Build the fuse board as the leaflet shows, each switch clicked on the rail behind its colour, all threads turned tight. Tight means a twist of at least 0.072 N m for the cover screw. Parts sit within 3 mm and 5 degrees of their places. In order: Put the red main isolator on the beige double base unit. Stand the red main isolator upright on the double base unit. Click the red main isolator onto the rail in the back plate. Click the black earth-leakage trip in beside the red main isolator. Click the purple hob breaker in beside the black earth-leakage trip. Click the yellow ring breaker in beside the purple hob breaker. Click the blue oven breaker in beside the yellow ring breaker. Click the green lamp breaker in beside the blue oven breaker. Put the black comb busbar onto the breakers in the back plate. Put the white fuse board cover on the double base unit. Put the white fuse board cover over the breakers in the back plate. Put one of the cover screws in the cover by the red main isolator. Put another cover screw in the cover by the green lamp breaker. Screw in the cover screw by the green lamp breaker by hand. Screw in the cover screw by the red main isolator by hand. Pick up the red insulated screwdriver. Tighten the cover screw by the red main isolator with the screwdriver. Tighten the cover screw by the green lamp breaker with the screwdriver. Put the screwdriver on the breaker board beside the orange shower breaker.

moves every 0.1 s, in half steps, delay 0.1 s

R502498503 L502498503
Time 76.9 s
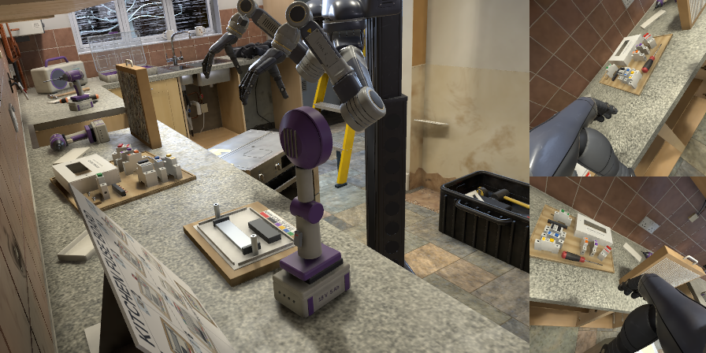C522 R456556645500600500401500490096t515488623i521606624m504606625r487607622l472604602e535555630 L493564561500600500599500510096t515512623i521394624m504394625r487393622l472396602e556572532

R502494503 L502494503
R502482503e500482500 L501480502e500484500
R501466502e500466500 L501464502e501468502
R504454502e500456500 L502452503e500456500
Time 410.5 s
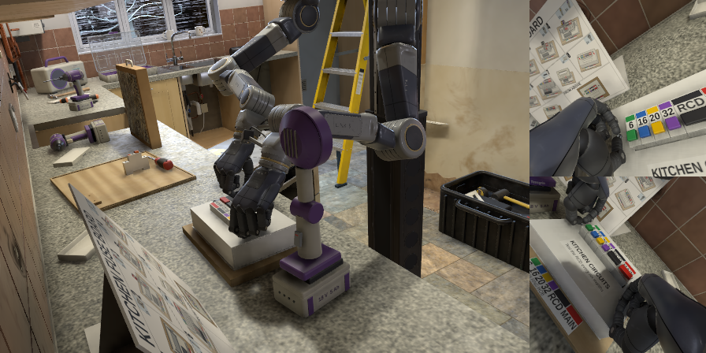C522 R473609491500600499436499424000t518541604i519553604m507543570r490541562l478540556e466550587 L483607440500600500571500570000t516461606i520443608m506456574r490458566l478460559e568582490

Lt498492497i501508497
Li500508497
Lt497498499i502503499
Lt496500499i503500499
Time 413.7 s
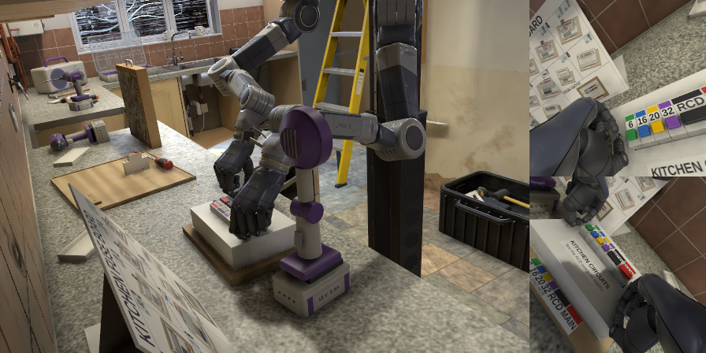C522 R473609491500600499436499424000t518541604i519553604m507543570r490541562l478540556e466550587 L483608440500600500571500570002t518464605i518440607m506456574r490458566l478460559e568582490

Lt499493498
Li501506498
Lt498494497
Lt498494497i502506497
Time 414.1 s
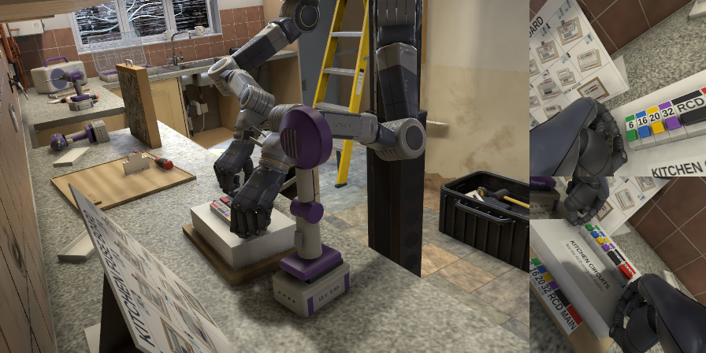C522 R473609491500600499436499424000t518541604i519553604m507543570r490541562l478540556e466550587 L483607440500600500571500570000t518461605i519443608m506456574r490458566l478460559e568582490

Lt498493497i503507497
Lt498493497
Lt498492497
Li500508497
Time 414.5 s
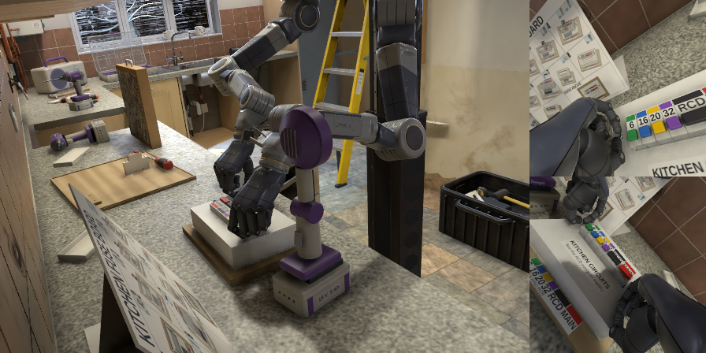C522 R473609491500600499436499424000t518541604i519553604m507543570r490541562l478540556e466550587 L483607440500600500571500570000t515461606i522443608m506456574r490458566l478460559e568582490

Lt499492497i500508497
Lt496498499i502503499
Lt495500499i503500499
Lt495502500i503498500
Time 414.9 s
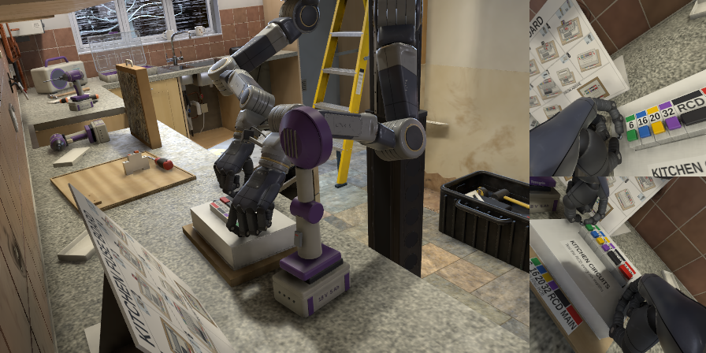C522 R473609491500600499436499424000t518541604i519553604m507543570r490541562l478540556e466550587 L483607440500600500571500570000t510459605i526445608m506456574r490458566l478460559e568582490

Lt499504500i502497500
Lt504505500i497495500
Lt509505500i492495500
Lt510503500i490496500
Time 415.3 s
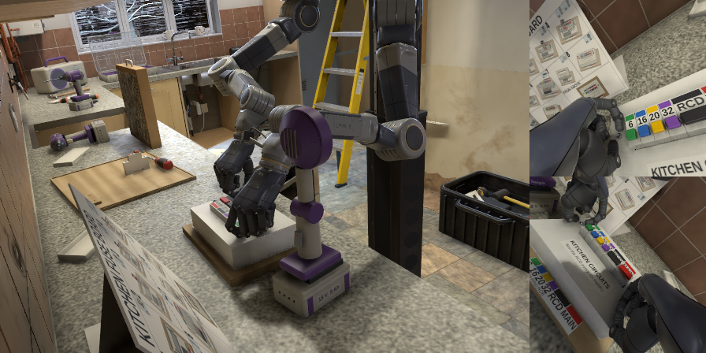C522 R473609491500600499436499424000t518541604i519553604m507543570r490541562l478540556e466550587 L483608440500600500571500570000t510463605i526440607m506456574r490458566l478460559e568582490

Lt507501500i494500500
Lt503496499i498505499
Lt501493498i501508498
Lt500492498i501509498
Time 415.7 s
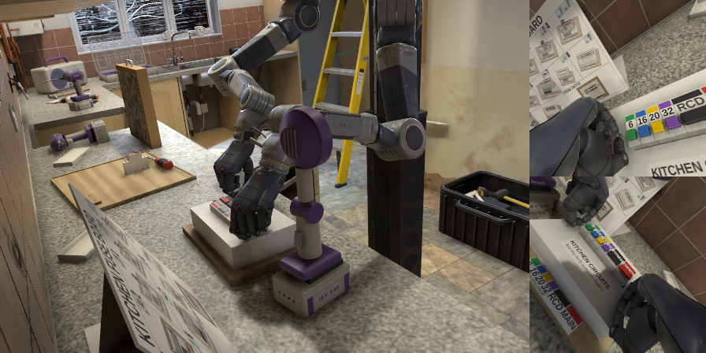C522 R473609491500600499436499424000t518541604i519553604m507543570r490541562l478540556e466550587 L483608440500600500571500570002t518464605i518440607m506456574r490458566l478460559e568582490

Lt499495498i501506498
Lt499494498
Lt498494497i502506497
Lt498494497i503506497
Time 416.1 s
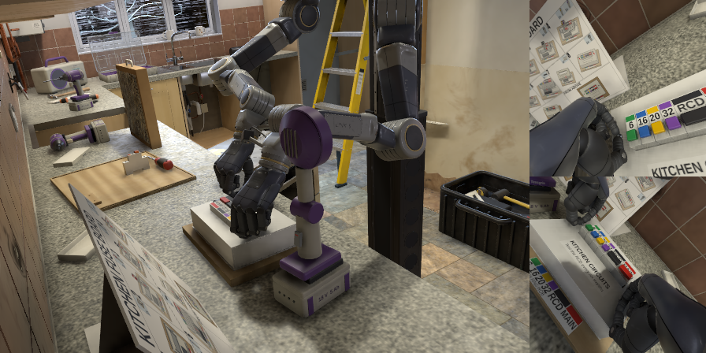C522 R473609491500600499436499424000t518541604i519553604m507543570r490541562l478540556e466550587 L483607440500600500571500570000t518461605i518443608m506456574r490458566l478460559e568582490

Lt498493497i503507497
Lt498493497
Lt498492497i501508497
hold
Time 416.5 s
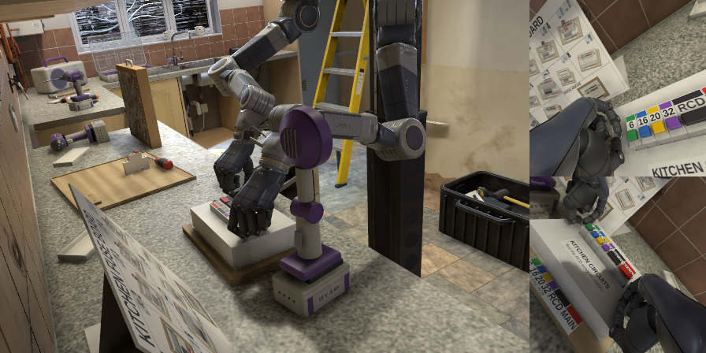C522 R473609491500600499436499424000t518541604i519553604m507543570r490541562l478540556e466550587 L483607440500600500571500570000t514461606i523443608m506456574r490458566l478460559e568582490

Lt500492497
Lt496499499i502501499
Lt495501499i503498499
Lt496504500
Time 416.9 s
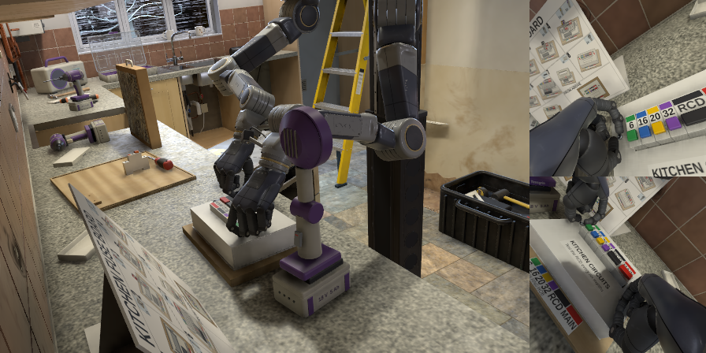C522 R473609491500600499436499424000t518541604i519553604m507543570r490541562l478540556e466550587 L483608440500600500571500570000t510458605i526445608m506456574r490458566l478460559e568582490

Lt501505500i499495500
Lt507505500i494495501
Lt511504500i491496501
Lt509502500i493499500
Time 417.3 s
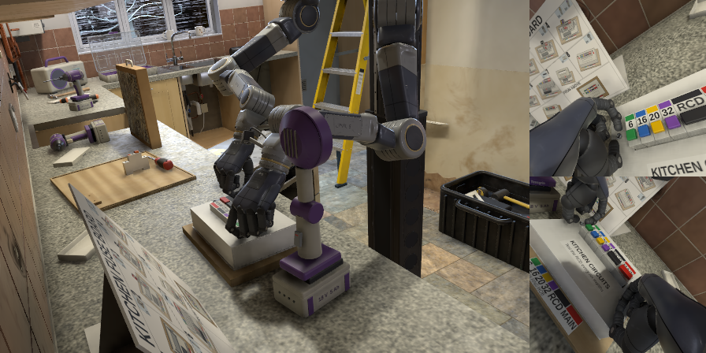C522 R473609491500600499436499424000t518541604i519553604m507543570r490541562l478540556e466550587 L483608440500600500571500570002t512464605i524439608m506456574r490458566l478460559e568582490

Lt505499499i497503499
Lt502494498i500507498
Lt500491498i501509498
Lt499493498i501507498
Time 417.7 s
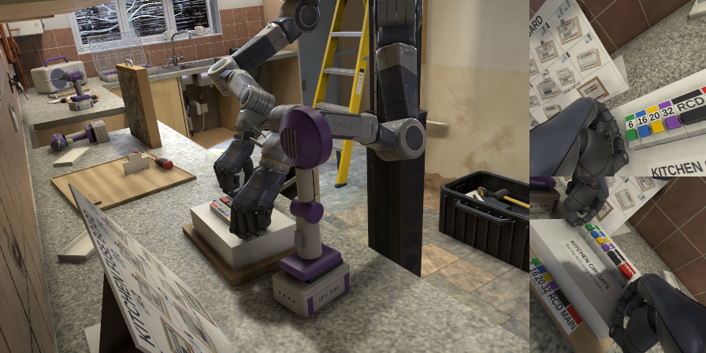C522 R473609491500600499436499424000t518541604i519553604m507543570r490541562l478540556e466550587 L483608440500600500571500570000t519462604i519442607m506456574r490458566l478460559e568582490

Lt498496499
hold
Lt498499500i502505498
R503514505 Lt497498500
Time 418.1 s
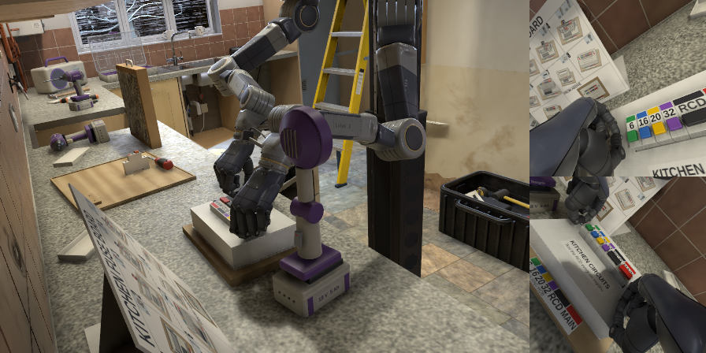C522 R473609491500600499436499424000t518541604i519553604m507543570r490541562l478540556e465550587 L483608440500600500571500570000t518457603i519444607m506456574r490458566l478460559e568582490

Li502506498
Lt498497500i502506498
Lt498497500
Li500506497
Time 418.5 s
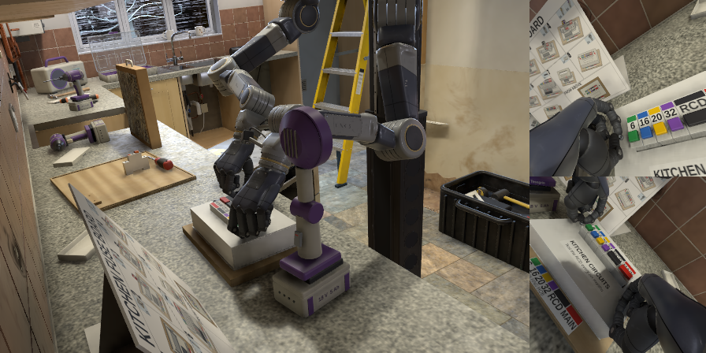C522 R473609491500600499435499424000t518541604i520553604m507543570r490541562l478540556e465550587 L483607439500600500571500570000t514455603i524445608m506456574r490458566l478460559e568582490

Lt496504502i502500500
Lt493507502i503498500
Lt494507502i504497500
Lt498507501i501496500
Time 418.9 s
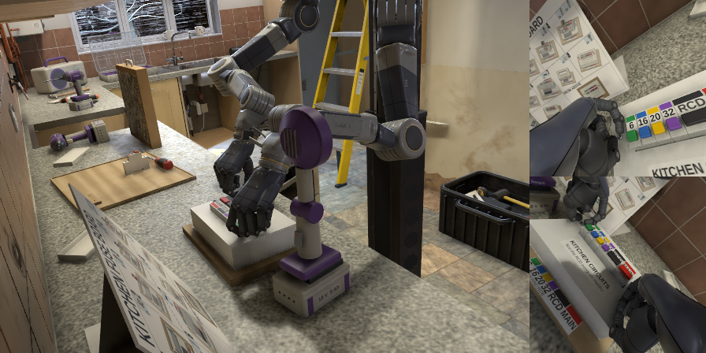C522 R473609491500600499435499424000t518541604i519553604m507543570r490541562l478540556e466550587 L483607440500600500571500570000t510456604i526445608m506456574r490458566l478460559e568582490

Lt505506500i496495500
R503516505 Lt510505500i492495500
Lt510503500i491496500
Lt506500499i495501499
